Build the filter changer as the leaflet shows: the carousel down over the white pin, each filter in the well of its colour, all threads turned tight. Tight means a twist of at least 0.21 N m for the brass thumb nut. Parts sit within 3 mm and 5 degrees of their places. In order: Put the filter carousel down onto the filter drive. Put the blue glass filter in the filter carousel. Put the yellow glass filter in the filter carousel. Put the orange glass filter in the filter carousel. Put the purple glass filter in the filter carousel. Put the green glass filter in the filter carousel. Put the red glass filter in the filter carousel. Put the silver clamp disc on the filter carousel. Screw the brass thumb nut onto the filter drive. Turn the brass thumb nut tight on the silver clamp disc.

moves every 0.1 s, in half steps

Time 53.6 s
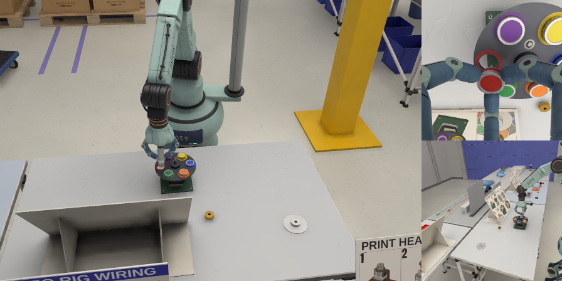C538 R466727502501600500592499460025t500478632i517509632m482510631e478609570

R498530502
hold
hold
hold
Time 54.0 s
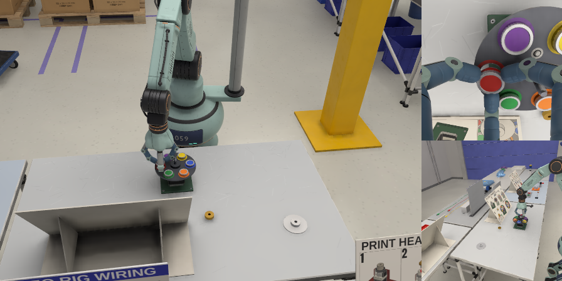C538 R466730502500600500592500460025t500478632i517509632m482510631e478611568

R500504498
R500508498
R500510500t500505497i495495497m505496497
R500512500t500503498i496496498m504497498
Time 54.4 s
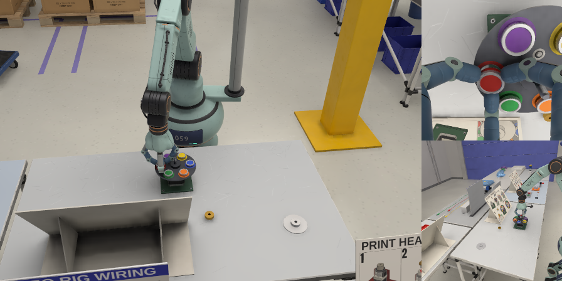C538 R466732502500600500592500460025t500478632i518509632m482510631e478611567

R500510500t500501499i498499499m501499499
Rt500499500i501501500m499501500
Rt500497500i502502500m497502500
Rt500496500i503502500m497502500
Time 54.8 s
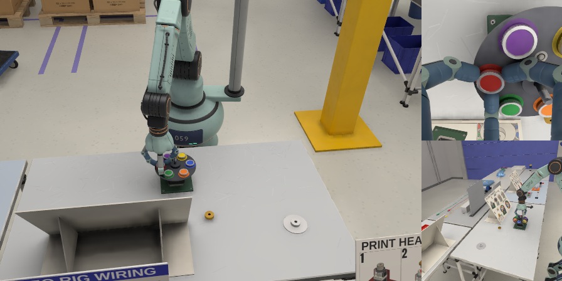C538 R466733502500600500592500460029t500477632i519510632m481511632e478612566

hold
Ri502501500
R500498500
R500480500
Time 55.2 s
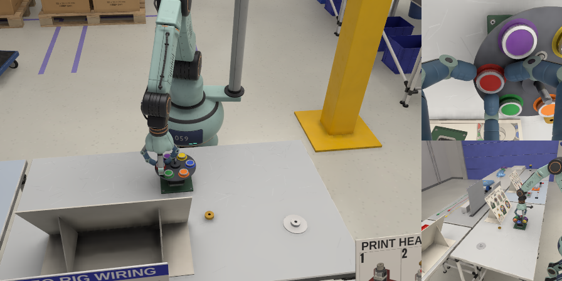C538 R466732502500600500592500460034t500473632i521512632m479512632e478612566

R500458500i501501500m499501500
R502450500i502501500
R509454496m499501501
R530470484
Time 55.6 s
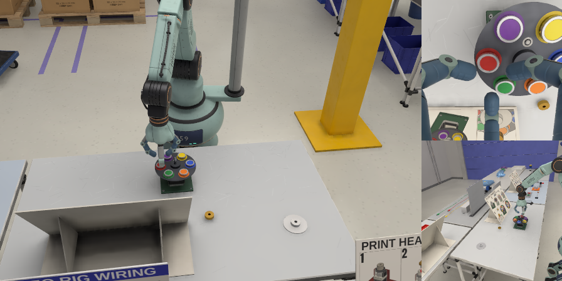C538 R468722501500600500592500460036t500473632i523512632m478513632e479609572

R555488473498498500500t500507501i495498501m504498501
R575500462494496499500t500501500i499500500m501499500
R589504457493496496500t500503499i496498498m504498498
R593508456493494496500t500503500i496498500m505497500
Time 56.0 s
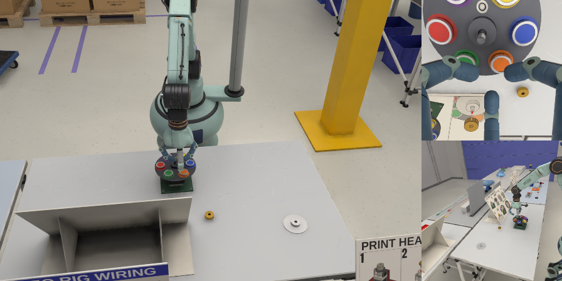C538 R485722493501600496593498463030t500477632i520511631m480511632e483610569

R593510456493494496500t500509501m504498501
R593512456493494496500t500503501i497498501m503498501
R593514454491494496500t500503500i496498500m504498500
R593516454491492496500t500499499i499499499m502499499
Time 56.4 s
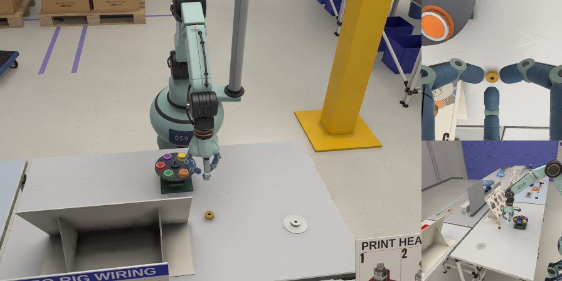C538 R505725483503600491594494467019t500482633i515509632m485509633e489614562

R593516454491492496500t500503498i496498498m504497497
R593516454491492496500t500500499i499500500m501499500
R593516454491492496500t500502499i496498498m504498498
R593518454491492496500t500501501i499500501m500500501
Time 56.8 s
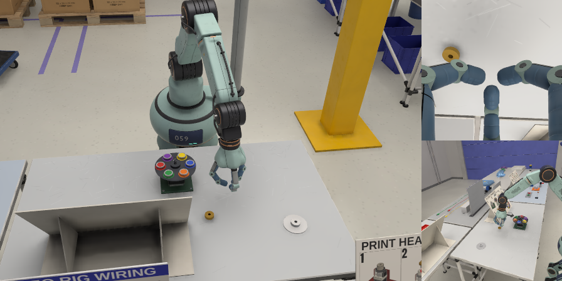C538 R526729473505599485596491474014t500484631i513508631m488507631e498621555

R593520454491492496500t500501500i498499499m502499499
R593520454490492498500t500501501i501500501m499501501
R593520456490494498500t500501499i498499499m502499499
R593522456490494498500t500499501i501500501m499501501
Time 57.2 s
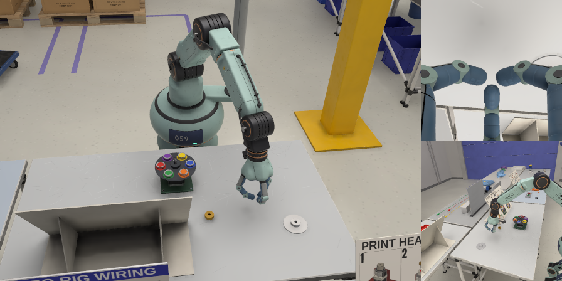C538 R546733463507598479597488479012t500485632i512507631m489507631e508630547

R591522456492494498500t500500501
R589524453494494499500
R589524453494494499500
R587526457496494499500
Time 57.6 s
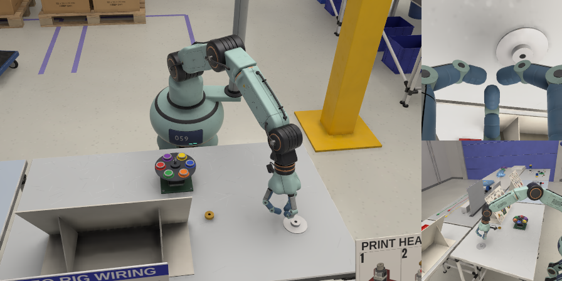C538 R566738453509597476598488484014t500485633i513507632m487508632e519645540

R582530458
R564530466498498500500
R541526478
R520514490
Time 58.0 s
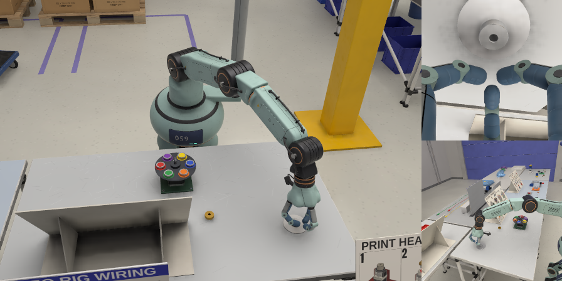C538 R578744447509597476598488486014t500485633i513507632m487508632e528665535

hold
hold
hold
hold
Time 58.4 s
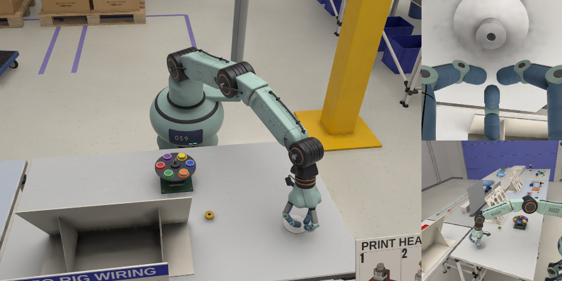C538 R578744447509597476598487486014t500485633i513507632m487508632e528666535

R498520500
R498536502
R498534500
R498522500
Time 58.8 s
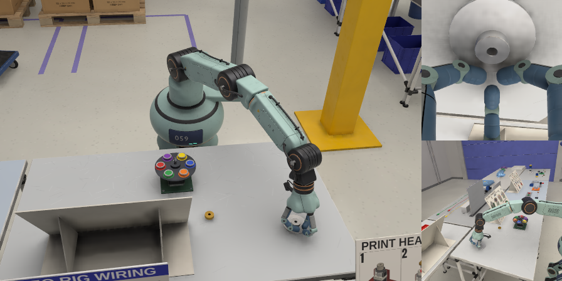C538 R578750447509597476598487486014t500485633i513507632m487508632e528668535

R496512507504500501500
R494504517508500502500
R490502527511500504500
R487502534515500507500
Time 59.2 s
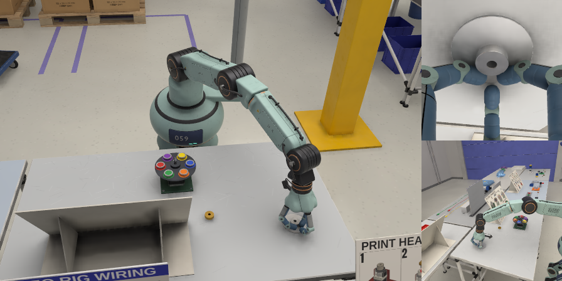C538 R576751452507598482598491485013t500485632i513507632m487508632e528667535

R486502540519500508500
R486500536521500506500t500493501i505503501m494503501
R491488523515500505500t500485501i510506500m490506500
R494478511t500488500i509505500m491505500
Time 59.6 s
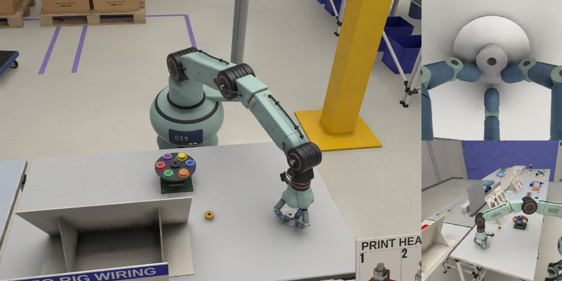C538 R574750458502600494599497484030t500475633i519511632m481511632e528667535

R492472519505500503500t500495499
R488476530509500504500
R490490531509500504500
R492504521506500501500
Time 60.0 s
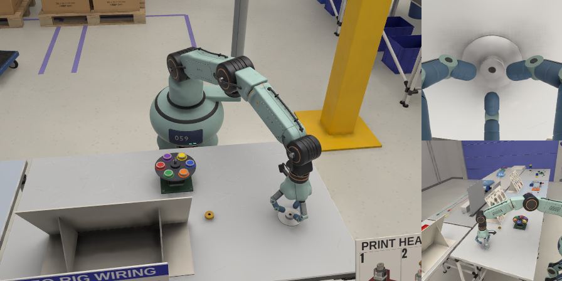C538 R572746464500600499599500484037t500473632i523513632m478513632e527662536

R496506511504500501500
hold
hold
hold
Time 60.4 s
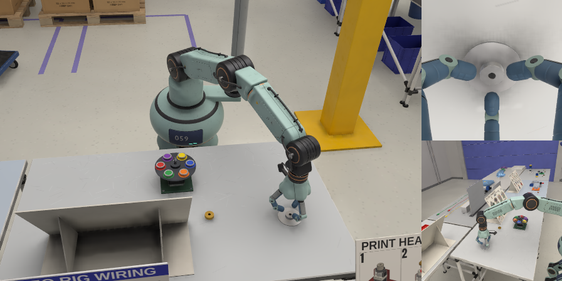C538 R571747465500600500599500484037t500473632i523513632m477513632e527661536

R501510496
R504522493t500506500i496498500m504497500
R504526493
R501524496i496498500m504498500
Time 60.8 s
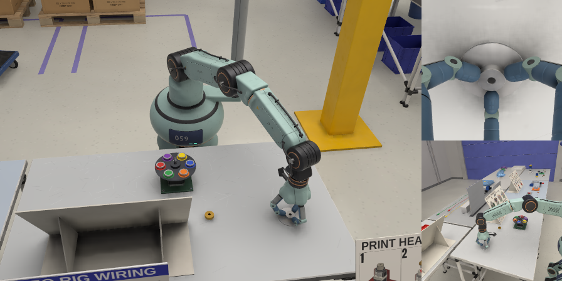C538 R572751464500600500599500484028t500478632i520511632m481511633e528665535

R500514500t500503500i496498500m504498500
Rt500499500i500500501m504498500
Rt500498500i500499500m501500500
Rt500501499i496498498m504498498
Rt500505497i492496495m507496495
